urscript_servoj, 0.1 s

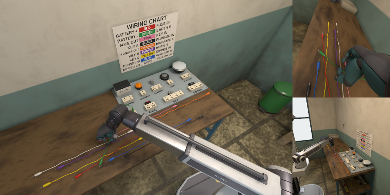R joints -41 98 189 18 -73 -22, 551 529 95, -17 -6 -98, 44 89 -13, 4, tips 17 31 104, 18 65 105, 7 36 87, -9 32 78, -18 32 71. Torso joints 506. Base. Camera 158 450 841, 61 -23 -76, -39 -92 -3
servoj([-0.7126, 1.7189, 0.189, 0.3061, -1.2807, -0.3758])
rq_move(243)
set_thumb([0.017, 0.031, 0.104])
set_index([0.018, 0.065, 0.105])
set_middle([0.007, 0.036, 0.087])
set_ring([-0.009, 0.032, 0.078])
set_little([-0.018, 0.032, 0.071])
set_torso([0.506])
set_base([0.000, 0.000, 0.0000])

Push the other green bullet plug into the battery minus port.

servoj([-0.7501, 1.6576, 0.191, 0.3438, -1.2169, -0.1876])
